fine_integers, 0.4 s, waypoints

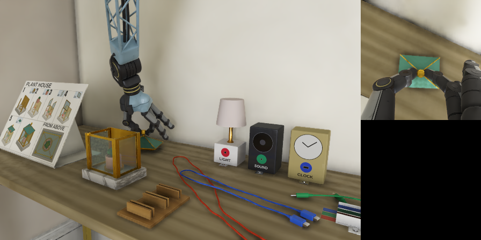R 980 57 74, 43 2 -90, 15 -99 5, 13, tips 0 -20 175, 30 106 172, 0 16 177, -30 96 176. Camera 66 -447 318, 92 35 -19, 36 -93 0
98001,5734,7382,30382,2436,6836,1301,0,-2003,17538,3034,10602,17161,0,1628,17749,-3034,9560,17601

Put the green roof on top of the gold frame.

95720,5208,13915,30343,1930,6860,25,0,-983,17199,3034,10801,17025,0,48,17088,-3034,9519,17620
